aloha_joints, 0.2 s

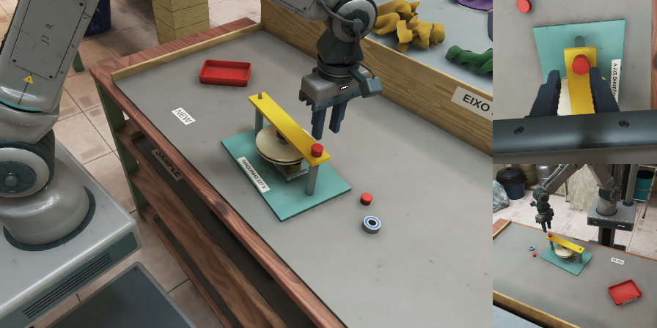R joints 25 28 -11 91 6 61 68, 512 -293 208, 1 -1 -100, -96 27 -1, 31. Torso joints 494. Base. Camera 15 -579 661, 50 51 -70, 71 -70 0
[0.438, 0.493, -0.188, 1.581, 0.101, 1.067, 1.194, 0.28, 0.494, 0.000, 0.000, 0.000]

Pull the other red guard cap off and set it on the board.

[0.430, 0.494, -0.187, 1.632, 0.104, 1.020, 1.196, 0.28, 0.494, 0.000, 0.000, 0.000]
